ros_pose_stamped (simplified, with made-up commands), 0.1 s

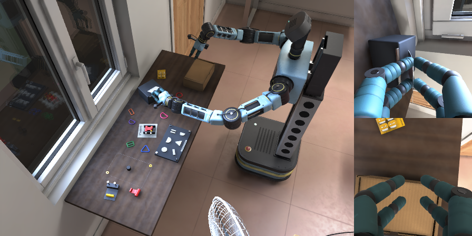R 638 -36 162, 38 3 -93, 8 -100 0, 21, tips 18 -19 131, 19 19 131, -19 18 131, -19 -19 131. L 748 322 116, 83 -46 -32, 28 -16 95, 0, tips 19 7 131, 19 -6 131, -19 -6 131, -19 7 131. Base. Camera 154 1381 1439, 24 -56 -79, -93 -37 -2
right_pose: {position: {x: 0.6379, y: -0.0365, z: 0.1618}, orientation: {x: -0.981, y: -0.038, z: -0.192, w: 0.007}}
right_gripper: {position: 0.0214}
right_thumb: {thumb_x: 0.0183, thumb_y: -0.0191, thumb_z: 0.1310}
right_index: {index_x: 0.0186, index_y: 0.0185, index_z: 0.1310}
right_middle: {middle_x: -0.0186, middle_y: 0.0185, middle_z: 0.1311}
right_ring: {ring_x: -0.0186, ring_y: -0.0189, ring_z: 0.1312}
left_pose: {position: {x: 0.7481, y: 0.3222, z: 0.1163}, orientation: {x: 0.700, y: 0.412, z: 0.298, w: 0.501}}
left_gripper: {position: 0.0000}
left_thumb: {thumb_x: 0.0187, thumb_y: 0.0074, thumb_z: 0.1307}
left_index: {index_x: 0.0186, index_y: -0.0057, index_z: 0.1307}
left_middle: {middle_x: -0.0186, middle_y: -0.0065, middle_z: 0.1307}
left_ring: {ring_x: -0.0186, ring_y: 0.0069, ring_z: 0.1309}
base: {forward: 0.0000, left: 0.0000, turn_left: 0.000}

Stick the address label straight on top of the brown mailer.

right_pose: {position: {x: 0.6384, y: -0.0369, z: 0.1613}, orientation: {x: -0.981, y: -0.038, z: -0.192, w: 0.007}}
right_gripper: {position: 0.0218}
right_thumb: {thumb_x: 0.0183, thumb_y: -0.0193, thumb_z: 0.1311}
right_index: {index_x: 0.0186, index_y: 0.0194, index_z: 0.1315}
right_middle: {middle_x: -0.0186, middle_y: 0.0195, middle_z: 0.1316}
right_ring: {ring_x: -0.0186, ring_y: -0.0187, ring_z: 0.1313}
left_pose: {position: {x: 0.7355, y: 0.3146, z: 0.1473}, orientation: {x: 0.732, y: 0.402, z: 0.291, w: 0.466}}
left_thumb: {thumb_x: 0.0187, thumb_y: 0.0056, thumb_z: 0.1300}
left_index: {index_x: 0.0186, index_y: -0.0018, index_z: 0.1288}
left_middle: {middle_x: -0.0186, middle_y: -0.0023, middle_z: 0.1288}
left_ring: {ring_x: -0.0186, ring_y: 0.0028, ring_z: 0.1289}
base: {forward: 0.0002, left: -0.0001, turn_left: 0.000}
